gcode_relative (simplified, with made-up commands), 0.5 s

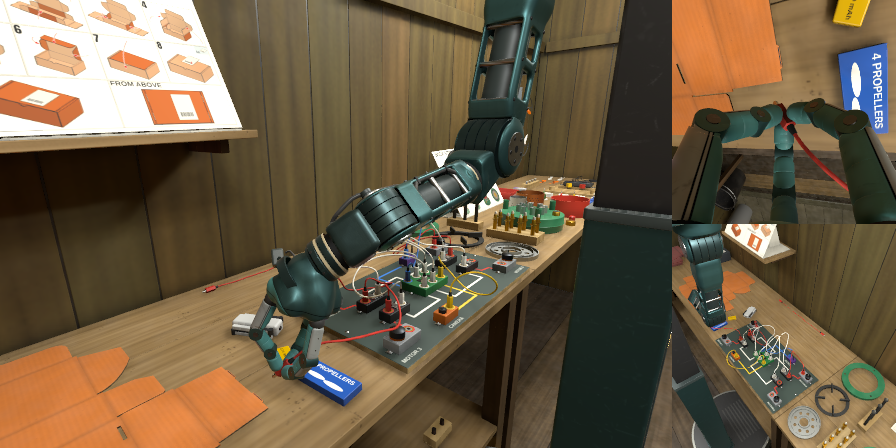R 194 436 76, 20 23 -95, -62 -72 -30, 5, tips 0 -10 149, 11 6 150, -9 5 150. Base. Camera -173 690 396, 69 -68 -27, -71 -71 -3

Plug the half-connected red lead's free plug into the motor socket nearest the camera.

G91 G1 X-11.1 Y-85.4 Z58.4 A-11.5 B10.9 C-4.5 S30.2
M100 (thumb) 0.0 0.0 1.1
M100 (index) 0.0 1.0 -1.0
M100 (middle) 0.0 0.0 -1.0
